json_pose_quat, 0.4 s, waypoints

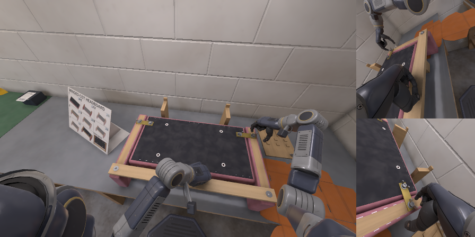R 577 -339 190, 0 0 -100, 76 65 0, 43, tips 15 3 124, 15 78 126, 6 44 74, -10 40 66, -21 39 60. L 293 -52 160, 1 -2 -100, -50 87 -3, 0, tips 17 -41 104, 20 -51 105, 6 -46 60, -10 -44 55, -22 -43 49. Base. Camera 107 12 769, 66 10 -74, 16 -99 0
{"right": {"position": [0.577, -0.339, 0.190], "rotation": [0.001, -0.416, -0.909, 0.001], "gripper": 0.043, "thumb": [0.015, 0.003, 0.124], "index": [0.015, 0.078, 0.126], "middle": [0.006, 0.044, 0.074], "ring": [-0.010, 0.040, 0.066], "little": [-0.021, 0.039, 0.060]}, "left": {"position": [0.293, -0.052, 0.160], "rotation": [0.003, -0.257, 0.966, -0.013], "gripper": 0.000, "thumb": [0.017, -0.041, 0.104], "index": [0.020, -0.051, 0.105], "middle": [0.006, -0.046, 0.060], "ring": [-0.010, -0.044, 0.055], "little": [-0.022, -0.043, 0.049]}, "base": [0.000, 0.000, 0.000]}

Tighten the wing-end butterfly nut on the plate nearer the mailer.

{"right": {"position": [0.581, -0.339, 0.189], "gripper": 0.049, "index": [0.015, 0.091, 0.125], "ring": [-0.010, 0.040, 0.065], "little": [-0.021, 0.039, 0.059]}, "left": {"position": [0.294, -0.053, 0.159], "rotation": [0.001, -0.256, 0.967, -0.013], "thumb": [0.020, -0.056, 0.095], "index": [0.023, -0.038, 0.097], "middle": [0.006, -0.046, 0.062], "ring": [-0.010, -0.044, 0.056], "little": [-0.021, -0.042, 0.050]}}
